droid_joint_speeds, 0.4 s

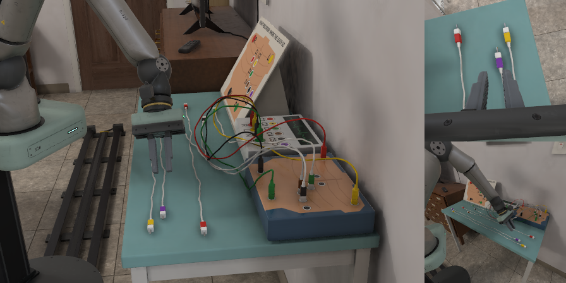R joints 3 31 7 115 -73 37 -51, 577 -90 88, 34 -50 -80, -89 -46 -9, 19. Torso joints 444. Base. Camera 1130 -918 567, -42 82 -39, 89 45 -3

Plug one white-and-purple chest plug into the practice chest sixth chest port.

[-0.15, 0.20, -0.14, 0.07, -0.48, 0.02, 0.30, 0.83, 0.000, 0.000, 0.000, 0.000]
